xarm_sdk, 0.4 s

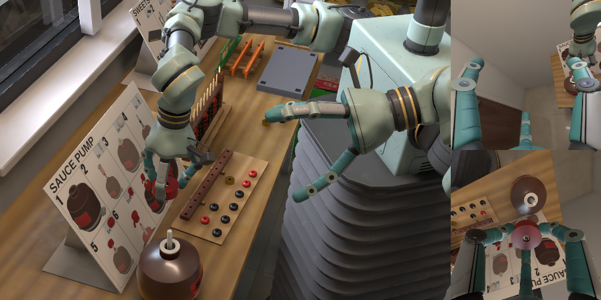R 532 13 278, 10 4 -99, 99 4 10, 46, tips 0 -30 146, 27 16 146, -27 16 146. L 414 255 556, 90 -25 -37, -29 -95 -7, 142, tips 0 82 147, 71 -41 147, -71 -41 147. Base. Camera 727 861 1079, -27 -73 -63, -95 30 6
right.set_servo_cartesian([532.4, 13.0, 278.5, 174.2, -2.2, 92.7])
right.set_gripper_position(275)
right.move_thumb(0.0, -30.0, 145.6)
right.move_index(27.3, 16.2, 145.8)
right.move_middle(-26.9, 15.9, 145.6)
left.set_servo_cartesian([413.8, 255.4, 556.0, -169.7, -68.0, -26.6])
left.set_gripper_position(850)
left.move_thumb(0.0, 82.0, 146.6)
left.move_index(71.1, -41.1, 146.5)
left.move_middle(-71.1, -41.0, 146.5)
base.move(0.0, 0.0, 0.0)

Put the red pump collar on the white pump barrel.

right.set_servo_cartesian([536.4, 59.1, 244.8, 179.3, -0.1, 94.1])
right.set_gripper_position(187)
right.move_thumb(0.0, -16.4, 140.8)
right.move_index(6.5, 5.7, 137.7)
right.move_middle(-7.0, 6.6, 137.5)
left.set_servo_cartesian([413.9, 255.1, 556.1, -169.7, -67.9, -26.7])
